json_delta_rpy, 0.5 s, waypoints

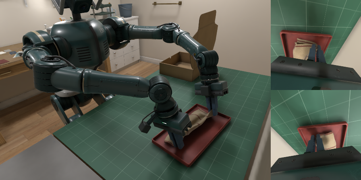R 641 -100 31, 26 15 -95, -97 9 -25, 7. L 667 123 33, 31 -19 -93, 94 -9 33, 6. Base. Camera 827 -479 468, -60 63 -49, 75 66 -6

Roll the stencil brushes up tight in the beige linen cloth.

{"right": {"position": {"x": -17.7, "y": 0.0, "z": 12.9}, "rotation": {"roll": -2.0, "pitch": -21.4, "yaw": 0.3}}, "left": {"position": {"x": -16.7, "y": 1.7, "z": 12.8}, "rotation": {"roll": -1.9, "pitch": -18.5, "yaw": 0.3}, "grip": 0.00}, "base": {"forward": 0.0, "left": 0.1, "turn_left": 0.0}}
